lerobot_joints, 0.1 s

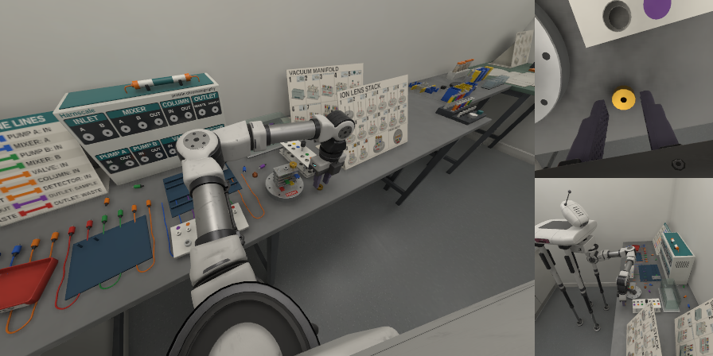R joints -12 100 88 103 79 89 -104, 620 -323 35, -1 0 -100, 23 -97 0, 34. Torso joints 612. Base. Camera 248 -21 506, 67 -18 -71, -26 -96 0
{"j1.pos": -11.7, "j2.pos": 99.9, "j3.pos": 88.4, "j4.pos": 102.6, "j5.pos": 79.4, "j6.pos": 89.4, "j7.pos": -104.3, "grip.pos": 31, "t1.pos": 612.5, "forward.pos": 0.0, "left.pos": 0.0, "turn_left.pos": 0.0}

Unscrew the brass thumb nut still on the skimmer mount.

{"j1.pos": -11.5, "j2.pos": 100.8, "j3.pos": 85.5, "j4.pos": 101.7, "j5.pos": 78.0, "j6.pos": 92.2, "j7.pos": -86.1, "grip.pos": 31, "t1.pos": 612.5, "forward.pos": 0.0, "left.pos": 0.0, "turn_left.pos": 0.0}
